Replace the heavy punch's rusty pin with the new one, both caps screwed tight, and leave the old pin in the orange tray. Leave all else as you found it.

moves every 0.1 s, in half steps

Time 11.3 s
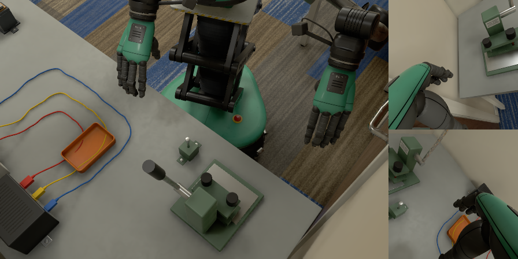C560 R467675390500600500469500405096t515488623i521606624m504606625r487607622l472604602e403650454 L564679357500600500531500595096t515512623i521394624m504394625r487393622l472396602e616684429

hold
R501490502 L501490502
R501474502e503476508 L501474502498500501500e504474505
R501458504498500501500e504456513 L501458504e505454509
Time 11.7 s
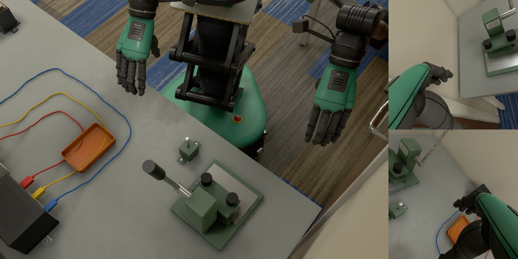C560 R467672390500600500468500405096t515488623i521606624m504606625r487607622l472604602e404649454 L564676357500600500531500595096t515512623i521394624m504394625r487393622l472396602e616682428

R501452504e506448517 L501452504e503446509
R499468503e504458513 L499466503e499456509
R499486496502500499500e503474509 L499484496502500499500e497472505
L498500494e499488503
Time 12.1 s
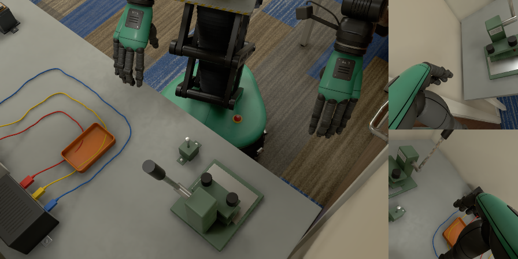C560 R467666390500600499468500405096t515488623i521606624m504606625r487607622l472604602e405639457 L564670357500600500531500595096t515512623i521394624m504394625r487393622l472396602e616673430

hold
R499500498
hold
hold
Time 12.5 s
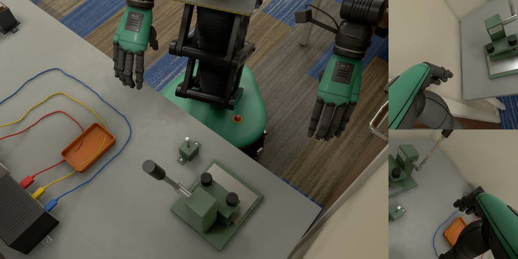C560 R467667390500600500468500405096t515488623i521606624m504606625r487607622l472604602e405640457 L564671357500600500531499595096t515512623i521394624m504394625r487393622l472396602e616673430

Lm500502500
Li498500500m500519499r500511501l500502501
Li496500500m500544485r500542494l502524507
Li495500500m501555462r502564467l506554496
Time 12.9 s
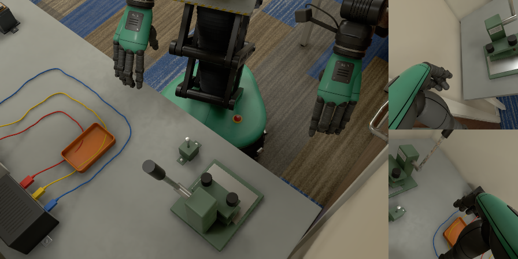C560 R467666390500600500468500405096t515488623i521606624m504606625r487607622l472604602e405640457 L564670357500600500531500595092t515512623i519394624m504415623r487409622l472402605e616673430

Lm502542456r503552448l507562468
Li498500500m502519468r502524453l504538454
Lm501504487l502512463
Lm501501494l500499483
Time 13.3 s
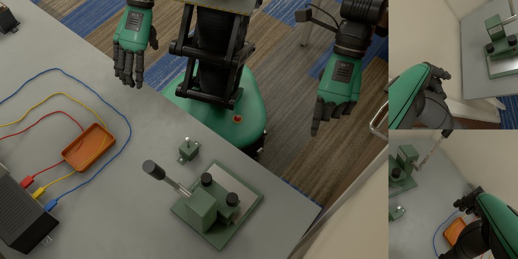C560 R467666390500600500468500405096t515488623i521606624m504606625r487607622l472604602e405640457 L564670357500600500531500595072t515512623i516395624m506456579r490460568l478461563e616673430

Lm500500495r500500498
Rm500498500 Lr500500499
Ri498500500m500481499r500489501l500498501 Lm500500498
Ri496500500m500456485r500458494l502476507 Ll501500499
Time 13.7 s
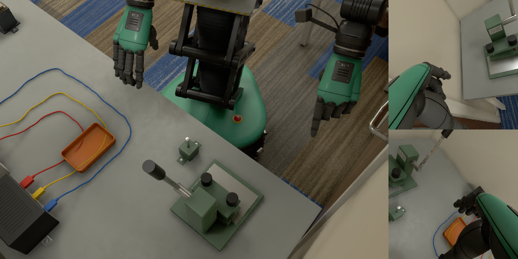C560 R467666390500600500468500405096t515488623i520606624m504595625r487600622l472603603e405640457 L564670357500600500531500595072t515512623i516394624m506456574r490460567l478461560e616673430

Ri495500500m502444462r502436467l506446496
Rm502458456r503448447l507438468
Ri498500500m502482468r502476456l504462454
Rl502488462
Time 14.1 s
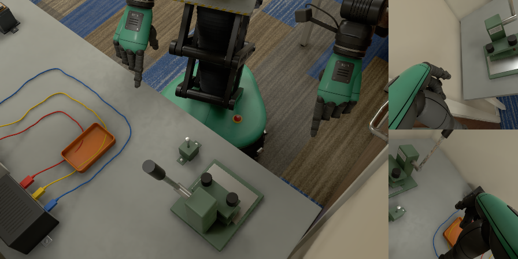C560 R467666390500600500468500405071t515488623i516604624m506544580r490539572l478538570e405640457 L564670357500600500531500595072t515512623i516394624m506456574r490460567l479461560e616673430

Rm500499494l500500484
Rm500500496r500501495l501500494
Rr500500498l500500498 B502500500
Rm500500498r500500498 B509501498
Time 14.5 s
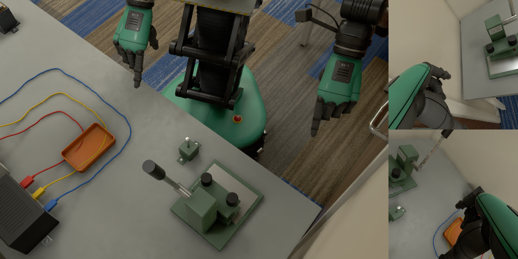C560 R467666390500600500468500405072t515488623i516605624m506544575r490540568l479539560e404640457 L564670357500600500531500595072t515512623i516394624m506456574r490460567l479461560e616673430

Rr500500498 B517502497
Rr500500498 B526502495
B531503494
B535503493
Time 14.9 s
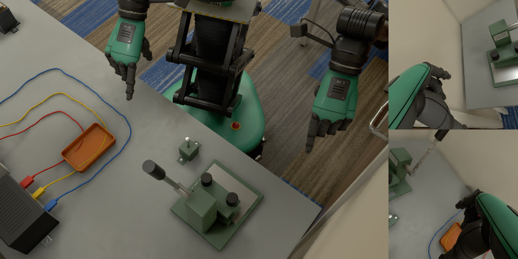C560 R464666381500600499467500406072t515488623i516605624m506544574r490540566l478539560e402640449 L560670347500600500532500595072t515512623i516394624m506456574r490460567l479461560e613673420

B536503493
B534503494
B530503495
B523502496
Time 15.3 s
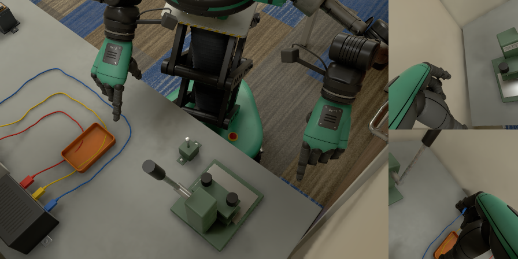C560 R458667367500600500465500406072t515488623i516605624m506544574r490540566l478539560e398640437 L553671331500600501534499594072t515512623i516394624m506456574r490460567l479461560e608673404

B515501497
B507501498
hold
hold
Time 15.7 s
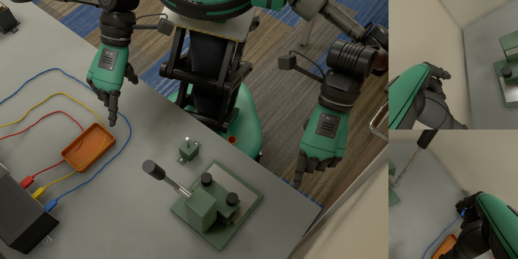C560 R456666364500600500465500406072t515488623i516605624m506544574r490540566l478539560e396640434 L552670328500600500534499594072t515512623i516394624m506456574r490460567l479461560e606673400

hold
hold
hold
Rt500505501i500495501 L488506502497518499500t500495501i500505501
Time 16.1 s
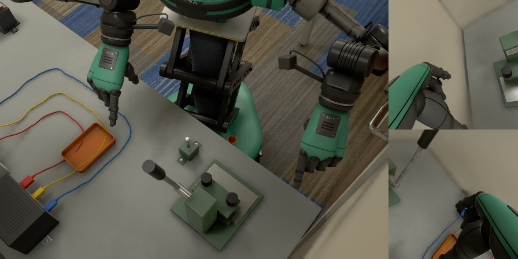C560 R456666365500600500465500406071t515488623i516605624m506544574r490540566l478539560e396640434 L552670328501600500535500594072t515512623i516395624m506456574r490460567l479461560e607673400

Rt500511501i500489501 L477512506493538498500t500489501i500510501
Rt500512501i500489501 L461522509488560496500t500488501i500511501
Rt500513500i500488500 L451526510485576494500t500487500i500513500
Rt500512500i500487500 L442532511484588495500t500488500i500514500
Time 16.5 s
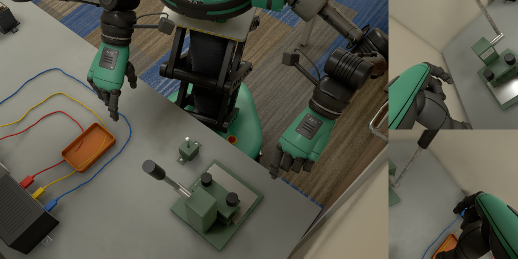C560 R457666365500600500465500406049t515503624i516590625m506544574r490540566l478539560e396640434 L543675329502600491573504569049t515497624i516410625m506456574r490460567l479461560e605676400

Rt500513500i500487500 L440534509482592496500t500487500i500513500
Rt500514500i500487500 L440534509482594496500t500486500i500513500
Rt500512500i500488500 L442534511482594496500t500488500i500506500
Rt500510500i500488500 L442534511482596497500t500497500i500505500
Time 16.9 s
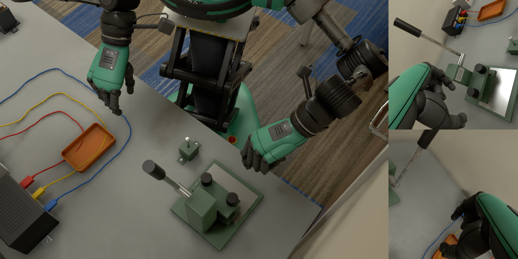C560 R457666365500600500465500406025t515518624i516574625m506544574r490540566l478539560e396640434 L531682331496598479599506509027t515482624i516423625m506456574r490460567l479461560e599682396

Rt500508500i500494500 L444534508484596501500t500499500i500503500
Rt500507500i499496500 L445534506484594508500t500498500
Rt500503500i499497500 L445534506485594513500t500490499i500510499m500500499r500499499l500500499
Rt500499500i499500500 L445536506489596516500t500499500i500501500m499500500r500499500l500500501
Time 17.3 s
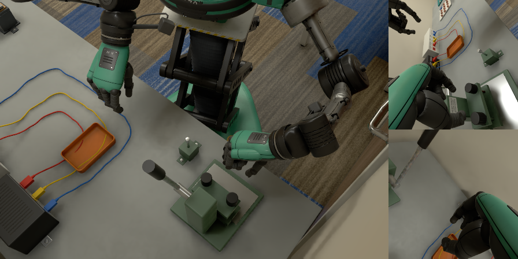C560 R457666365500600500465500406016t515525624i515569625m506543574r490540566l478539560e396640434 L518690333475595479582509444019t515477624i516430625m506456574r490460566l479461559e587685389

Rt501511497i502488497m500500499r500501499l501501499 L442534504490596516500t500492499i500508499m500500499r500500499l500500499e434476454
Rt500502500i500498500m500500501r500501500l501500500 L442534502490594516500t500503500i500496500m500500501r500500501l500500501e442452452
Rt500511498i501490498m500500499r500500499l500500499 L448534500489590516500r501500500e443440454
Rt499496501i499504501m500500501r500500501l500500501 L452534501490580514500r500500501e439446461
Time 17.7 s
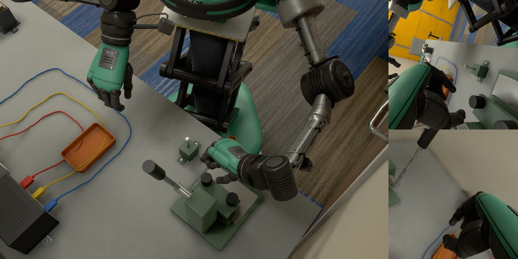C560 R457666365500600500465500406008t516530624i516563625m506543574r490540566l479539559e396639434 L508696334458590494537511408020t515478624i516429625m506457574r490460566l478461560e573678379

L460532501491564511500i499498501r500500499e443452468
L477536501496538506500e465472482
L492536501497516503500e490488495
L500524500e502498499
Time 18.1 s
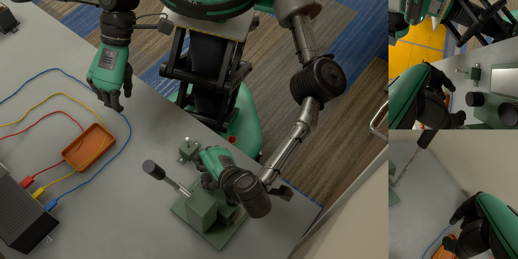C560 R456666365500600500465500406012t515527624i515566625m506543575r490540567l479539560e396640434 L502703334453588505506509401023t515480624i515426626m506457574r490460566l478461560e566671375

Le502498499
L500502500
hold
hold
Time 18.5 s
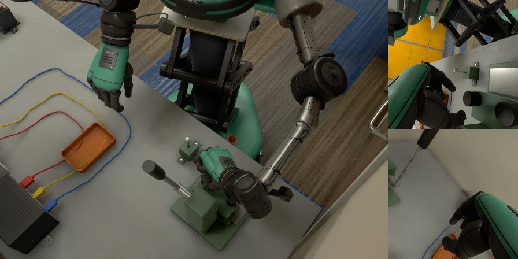C560 R456666365500600500465500406013t515527624i515566625m506543575r490540567l479539560e396639434 L502704334452588505506508401023t515480624i515426626m506457574r490460566l478461560e566671375

hold
L501498502
hold
L501498502
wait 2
L503514503i500502499
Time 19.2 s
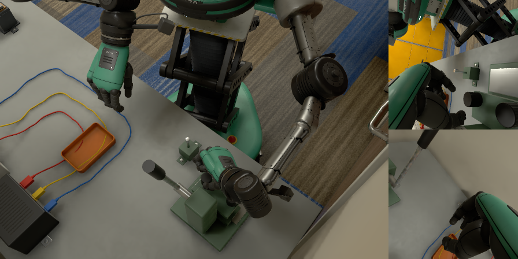C560 R457666365500600500465500406013t515527624i515566625m506543575r490540567l479539560e396639434 L502704334452588504506508401023t515480624i515426626m506457574r490460566l478461560e566671376

L508530506t500499501i500502500
L508540504
L503536501t500499500
L498524501
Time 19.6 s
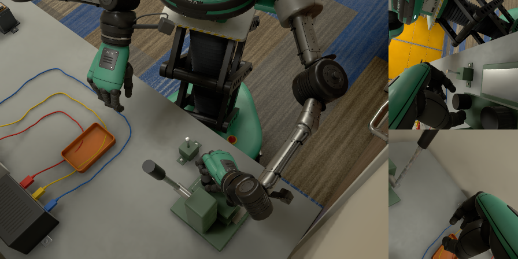C560 R457666365500600500465500406013t515527624i515566625m506543575r490540567l479539560e396639434 L503710335452588505506508401022t515479625i515428626m506457574r490460566l478461560e567674377

hold
hold
hold
L501498502500498500500t500496500i500507499
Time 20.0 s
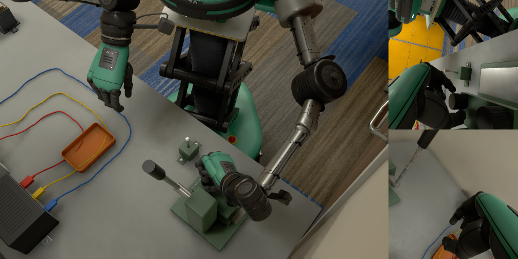C560 R457666365500600500465500406013t515527624i515566625m506543575r490540567l479539560e396639434 L503712335453588505506508401021t515479624i515428626m506457574r490460566l478461560e567675377

L501500502500496500500
L501500502500492500500t500496500i500506500
L501498502500482500500t500496500i500504500
L499498504500446500500t500494499i501506499l500500499
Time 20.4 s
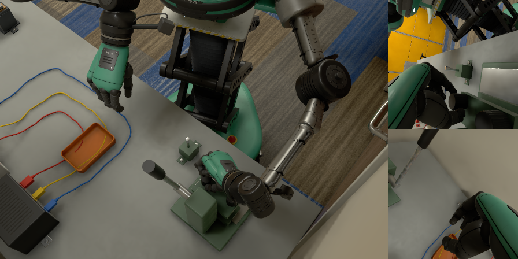C560 R456666365500600500465500406013t515527624i515566625m506543575r490540567l479539560e396639434 L503712335453588499516508402014t515474624i515434626m506457574r490460566l478461560e570675378

L499500509502412499500t502476492i504523491m500500497r500500498l500500497e616518552
L499498511503392501500t504462483i507537481r500500497l501500497e634506567
L499498511501388502500t506459480i507539478m500500497r500500497e622488569
L497498509500396500500t508458479i508541477m500500497r500500497l501499497
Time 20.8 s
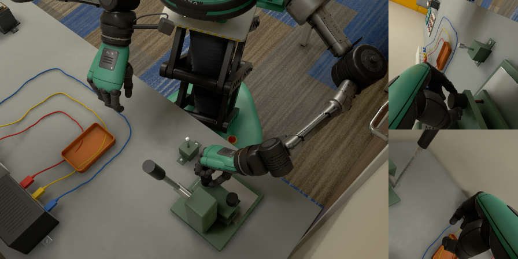C560 R457666365500600500465500406013t515527624i515566625m506543575r490540567l479539560e396640434 L503713335466588468578508438010t512471623i516436625m506456571r490460563l479461557e593677389

L496498508500404500500t509459480m500500497r500500497
L496498506501412502500t508464484i506536482m500500497
L494498506501418502500t508469487i506532486m500500497r500500497l500500498
L494500506501422502500t507474490i504527489m500500497l500500498e504518513
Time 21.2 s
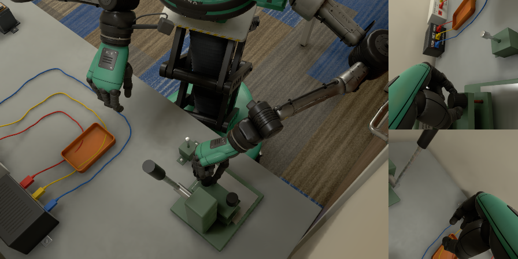C560 R456666365500600500465500406013t515527624i515566625m506543575r490540567l479539560e396640434 L502713335490588454600508494010t513471624i515436625m506456567r490460559l479460554e603672396

L493500504500418500500t507479493i503522492m500500497r500499497e482550504
L494500502500408500500t506483495i501518494m500500497l500499498e457564491
L492500503499400498500t507481494i498521492m500500497
L495500497497392499500t507481494m500499498r499499499
